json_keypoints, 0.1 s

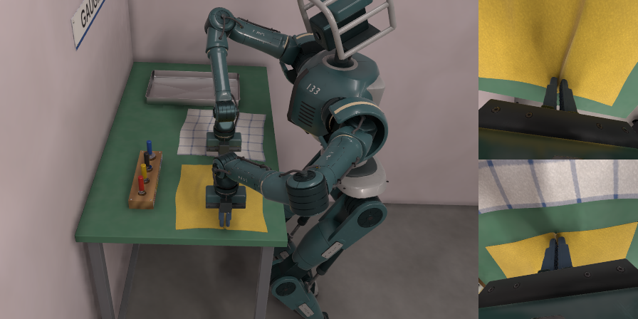R 352 -48 14, 1 1 -100, -99 13 0, 3. L 387 213 14, 0 0 -100, -99 14 0, 7. Base. Camera 581 1242 1037, -17 -78 -60, -98 18 5
{"right": {"points": [351.5, -48.8, 133.7, 363.8, -49.0, 13.8, 340.7, -46.1, 13.7]}, "left": {"points": [387.3, 213.8, 133.6, 373.7, 215.1, 13.6, 400.0, 211.4, 13.6]}, "base": [0.0, 0.0, 0.000]}

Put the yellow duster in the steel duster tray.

{"right": {"points": [351.4, -49.4, 131.7, 363.6, -49.8, 11.7, 340.1, -46.8, 11.6]}, "left": {"points": [388.6, 213.9, 131.7, 376.5, 215.1, 11.7, 400.4, 211.7, 11.7]}, "base": [-0.1, -0.1, 0.000]}
